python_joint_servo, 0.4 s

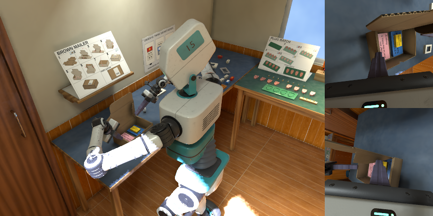R joints 96 54 -115 111 -81 23 -124, 496 -86 124, 32 66 -67, -1 -71 -71, 0. L joints 64 55 -74 106 -85 61 -137, 456 127 86, 8 -56 -83, -3 -83 56, 0. Torso joints 344. Base. Camera -486 932 1167, 49 -65 -58, -81 -58 -4
right.servo_j([1.673, 0.946, -2.003, 1.943, -1.415, 0.408, -2.164])
right.gripper.move(0.000)
left.servo_j([1.117, 0.960, -1.284, 1.846, -1.476, 1.066, -2.397])
left.gripper.move(0.000)
torso.move(0.344)
base.move(0.000, 0.000, 0.000)

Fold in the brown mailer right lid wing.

right.servo_j([1.652, 0.882, -1.976, 1.881, -1.385, 0.413, -2.173])
left.servo_j([1.100, 0.942, -1.311, 1.833, -1.526, 1.053, -2.380])
torso.move(0.343)
